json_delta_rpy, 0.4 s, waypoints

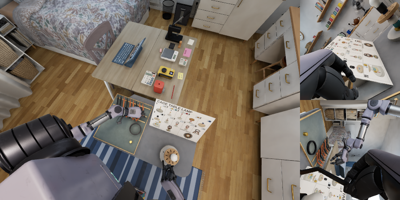R 203 -112 296, 75 36 -55, -28 93 23, 0, tips 14 42 124, 21 56 125, 5 56 125, -12 43 56, -28 40 50. L 325 245 148, 42 -18 -89, -51 77 -39, 5, tips 15 -32 125, 22 -61 126, 5 -43 74, -11 -40 66, -27 -37 60. Base. Head 44 67. Camera 202 40 1008, 28 27 -92, 69 -72 0

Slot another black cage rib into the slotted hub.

{"right": {"position": {"x": -35.6, "y": -21.4, "z": 1.7}, "rotation": {"roll": -11.5, "pitch": -6.0, "yaw": -1.1}, "thumb": {"thumb_x": 4.2, "thumb_y": 27.5, "thumb_z": -13.4}, "index": {"index_x": -1.0, "index_y": -13.8, "index_z": -5.8}, "middle": {"middle_x": 0.0, "middle_y": -12.6, "middle_z": -6.5}, "ring": {"ring_x": 0.2, "ring_y": -0.9, "ring_z": -0.1}, "little": {"little_x": 0.4, "little_y": -0.8, "little_z": 0.8}}, "left": {"position": {"x": 5.3, "y": 78.8, "z": -57.8}, "rotation": {"roll": 9.5, "pitch": 8.3, "yaw": 19.0}, "thumb": {"thumb_x": -0.1, "thumb_y": 0.2, "thumb_z": 0.0}, "index": {"index_x": -0.5, "index_y": -0.2, "index_z": 0.0}, "middle": {"middle_x": 0.0, "middle_y": -0.2, "middle_z": 0.3}, "ring": {"ring_x": 0.0, "ring_y": 0.0, "ring_z": 0.1}, "little": {"little_x": 0.0, "little_y": 0.0, "little_z": 0.1}}, "base": {"forward": 0.1, "left": 0.1, "turn_left": 0.0}}
